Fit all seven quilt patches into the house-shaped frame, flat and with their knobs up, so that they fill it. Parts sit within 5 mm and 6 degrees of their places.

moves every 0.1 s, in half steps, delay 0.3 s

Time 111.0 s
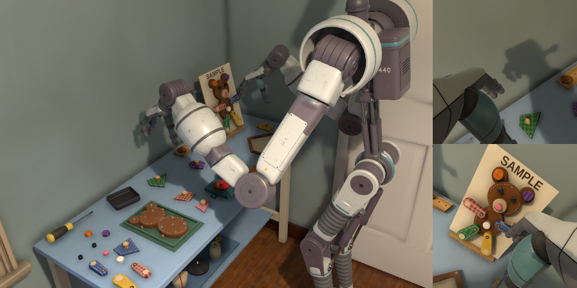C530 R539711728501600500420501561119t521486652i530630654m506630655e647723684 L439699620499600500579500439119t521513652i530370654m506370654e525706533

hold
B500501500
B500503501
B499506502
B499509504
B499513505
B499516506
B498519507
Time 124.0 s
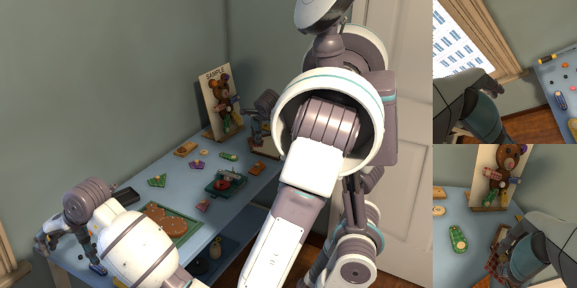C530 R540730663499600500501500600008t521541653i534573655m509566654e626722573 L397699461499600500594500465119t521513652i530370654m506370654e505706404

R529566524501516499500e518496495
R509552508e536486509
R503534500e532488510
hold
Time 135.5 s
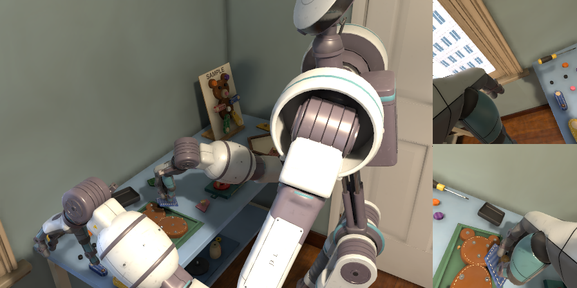C530 R451731567498600499442500581010t522542653i533571655m509573654e566721585 L397699461499600500594500465119t521513652i530370654m506370654e505706404

R596496600500522497500e592490542
R596496600500520497500e592486539
R596498600501520499500e592482536
R594496598501522499500e592478533
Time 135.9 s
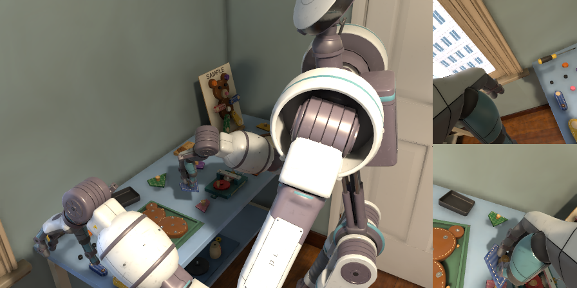C530 R470730587498600500455500589010t522542653i533571655m509573654e585721594 L397699461500600500594500465119t521513652i530370654m506370654e505706404

R594496598501522499500e592474528
R594498598501522499500e593472523
R596502597501520499500e594470519
R593504597501520499500e590470515
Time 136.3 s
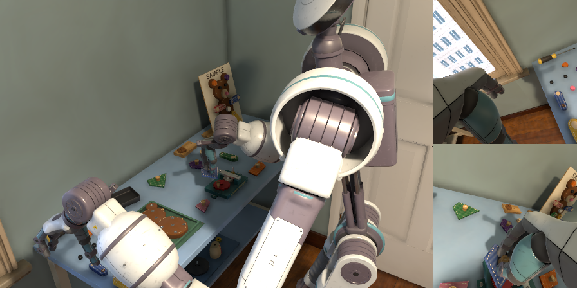C530 R489729607499600499468500595010t522542653i533571655m509573654e604717601 L397699461499600500594500465119t521513652i530370654m506370654e505706404

R593504597501520499500e587468509
R593506597501522499500e585468502
R594506598501522499500e581466498
R594510598501522499500e576468494
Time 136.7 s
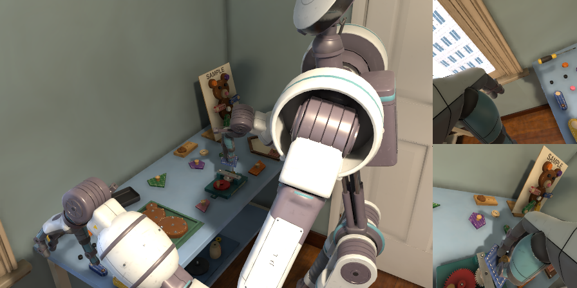C530 R509729627499600499482500598010t522542653i533571655m509573654e624711605 L397699461499600500594500465119t521513652i530370654m506370654e505706404

R593510597501520499500e569470490
R593510597501520499500e562472489
R593506597503522500500e555474488
R594510598503522497500
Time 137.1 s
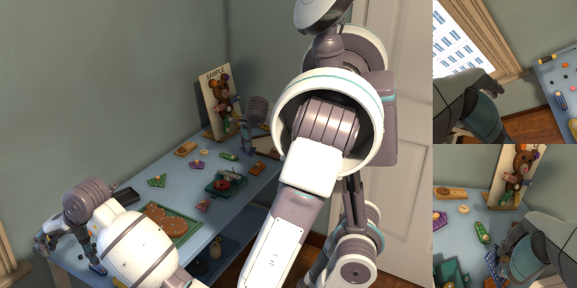C530 R528730647499600499497501600010t522542653i533571655m509573654e641705605 L397699461499600500594500465119t521513652i530370654m506370654e505706404

R593510597501520499500
R593514597501520499500e533484487
R588524590503520500500e529486489
R569544572503518500500e517494488
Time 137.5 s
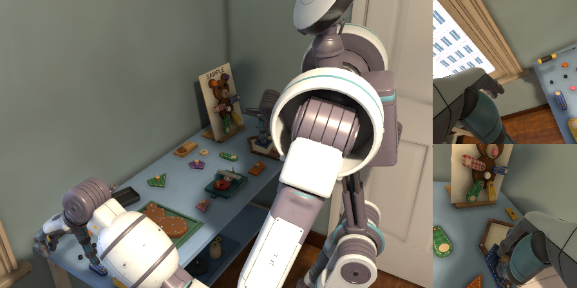C530 R547732667499600499512501599010t522542653i533571655m509573654e652699603 L397699461500600500594500465119t521513652i530370654m506370654e505706404

R549562551501514499500
R522564526
R507556507
R497534497
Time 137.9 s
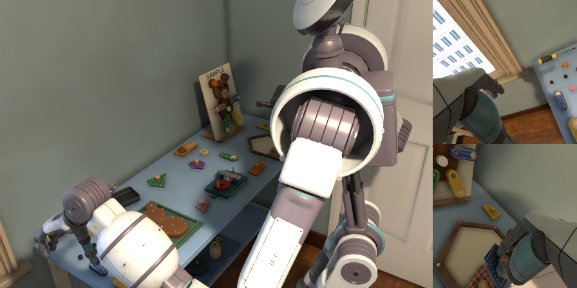C530 R565737685499600499525501597010t522542653i533571655m509573654e658697600 L397700461500600500594500465119t521513652i530370654m506370654e505706404

R497512497
hold
hold
R500502500499498499500
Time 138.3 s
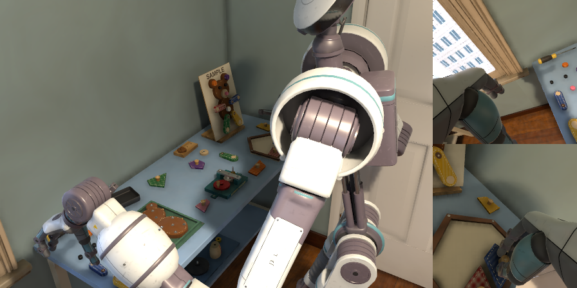C530 R568748689500600500528500596010t522542653i533571655m509573654e657699598 L397699461500600499594500465119t521513652i530370654m506370654e505706404

R499506501497494494500
R497510503495494493500
R497512500497496494500
R499512499
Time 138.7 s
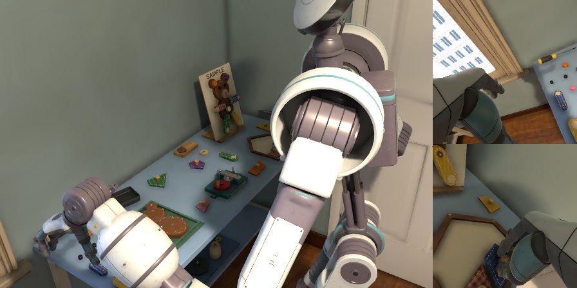C530 R568748689500600499527500596010t522542653i533571655m509573654e657699598 L397699461499600499594500465119t521513652i530370654m506370654e505706404

R500512497
R500508497e503498500
R500506494
R500502492
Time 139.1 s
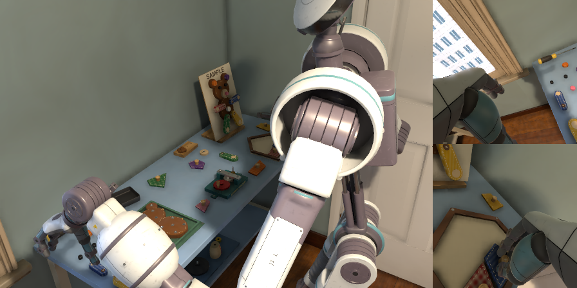C530 R568751689504600498525501597010t522542653i533571655m509573654e656698600 L397699461499600499594500465119t521513652i530370654m506370654e505706404

R500502492
R500500494
R500502497
R499504499
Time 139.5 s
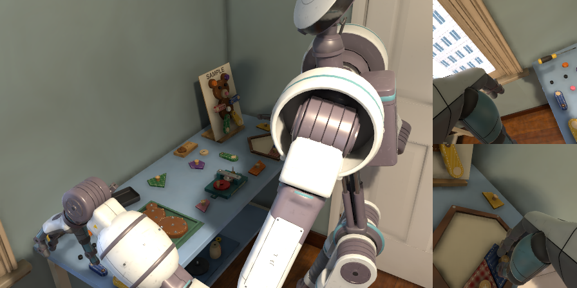C530 R568752687504600498525501597010t522542653i533571655m509573654e657698599 L397699461499600499594500465119t521513652i530370654m506370654e505706404

R500504500
hold
hold
Rt501504499i500498499m500497499
Rt500499500i500499500m500499500
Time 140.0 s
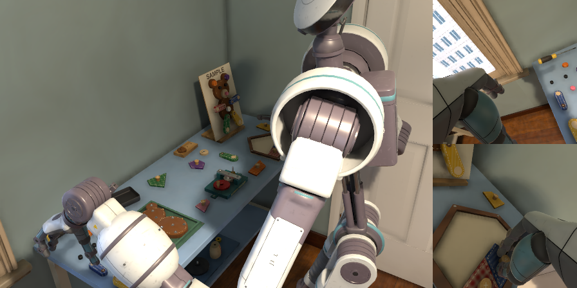C530 R568752687504600498525501597010t522542653i533571655m509573654e657698599 L397699461499600500594500465119t521513652i530370654m506370654e505706404

Ri500501500m500501500
hold
Rt500499500i500502500m500501500
Ri500502500m500502500
Rt500495500i500507500m500506500
Rt500494500i500512500m500508499
Rt500496500i500512500m500505500
R500500500i500510500
R499484499i500506501
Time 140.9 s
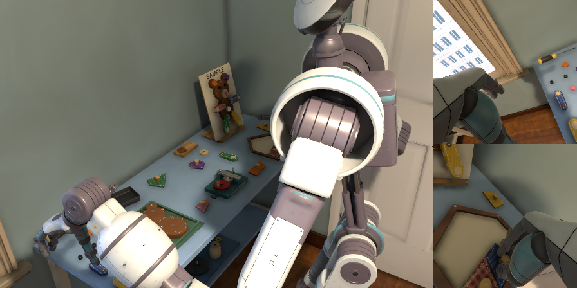C530 R567752687504600498525501597016t522538653i533573654m509577654e657698599 L397699461499600500594500465119t521513652i530370654m506370654e505706404

R494458497
R480430487500490503500i500497501e508482521
R455416469500472503500i500495500e519470529
R430428449502456504500i500495500e519468529
